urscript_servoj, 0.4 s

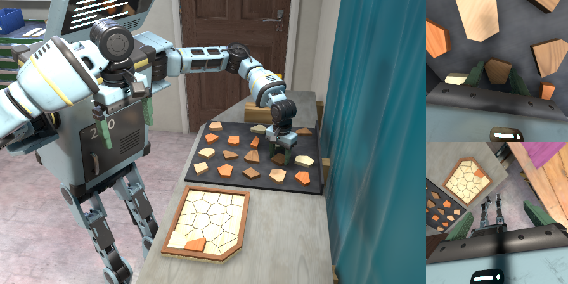R joints 130 35 -77 97 -63 113 -110, 399 -167 447, 0 0 -100, 0 -100 0, 110. L joints 92 67 -99 89 85 -70 -69, 457 456 35, 1 0 -100, -100 5 -1, 56. Torso joints 493. Base. Camera 998 -584 877, -54 64 -55, 78 63 -3
servoj([2.2702, 0.6124, -1.3513, 1.6987, -1.0957, 1.9737, -1.9112]) # right
rq_move(0) # right
servoj([1.6082, 1.1638, -1.7356, 1.5616, 1.4912, -1.2160, -1.2000]) # left
rq_move(126) # left
set_torso([0.493])
set_base([0.000, 0.000, 0.0000])

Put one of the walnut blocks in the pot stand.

servoj([2.2702, 0.6135, -1.3510, 1.7002, -1.0951, 1.9735, -1.9106]) # right
servoj([1.6332, 1.1799, -1.7186, 1.5872, 1.4965, -1.2564, -1.1903]) # left
rq_move(139) # left
set_base([0.000, 0.000, 0.0001])
